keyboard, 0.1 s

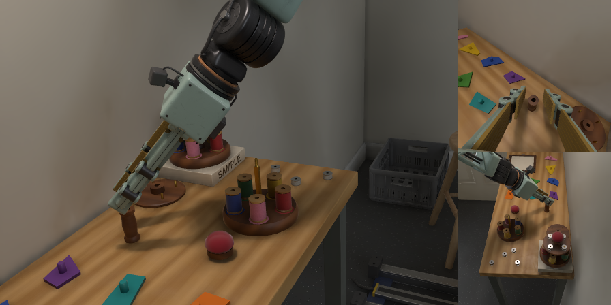R -214 390 782, -68 73 -3, -5 0 100, 46. Camera 487, -4 39 92, 100 9 0

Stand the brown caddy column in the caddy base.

> f2
